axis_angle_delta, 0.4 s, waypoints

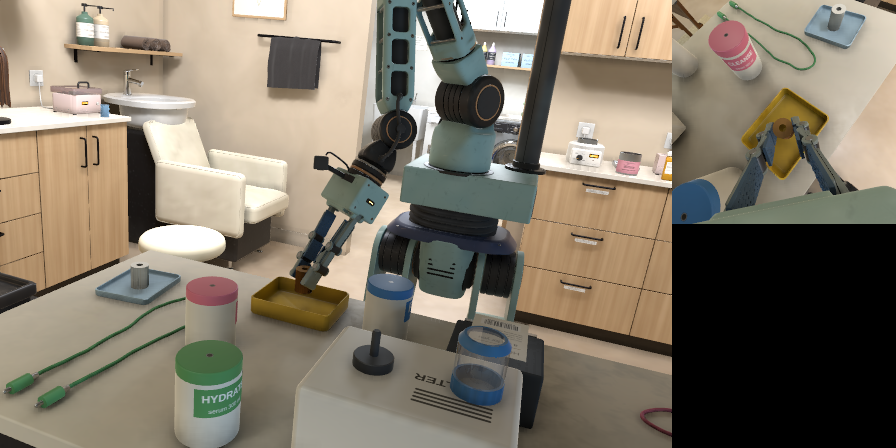R 424 -173 929, 41 -32 -85, -61 -79 0, 28. Base. Camera 1230 146 1275, -91 -31 -28, -35 93 9

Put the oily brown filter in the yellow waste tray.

position: 0.6 0.0 -2.8; gripper: 0.0
base: 0.0 0.0 0.0
